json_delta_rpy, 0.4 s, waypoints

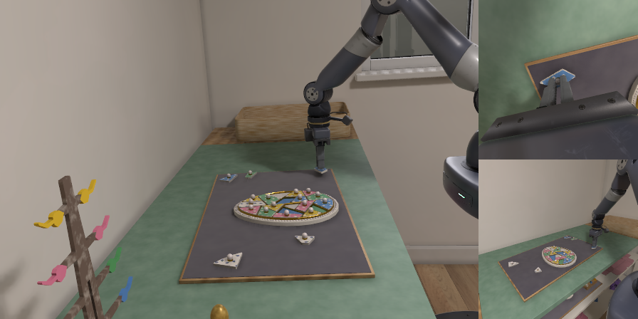R 471 -262 48, 0 0 -100, -6 100 0, 11. Base. Camera 582 1128 484, 10 -95 -28, -99 -8 -8

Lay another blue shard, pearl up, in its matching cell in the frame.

{"arm": {"position": {"x": 35.0, "y": 74.3, "z": 24.1}, "rotation": {"roll": 0.2, "pitch": -0.3, "yaw": 39.4}, "grip": 0.00}, "base": {"forward": 0.2, "left": 0.1, "turn_left": 0.0}}
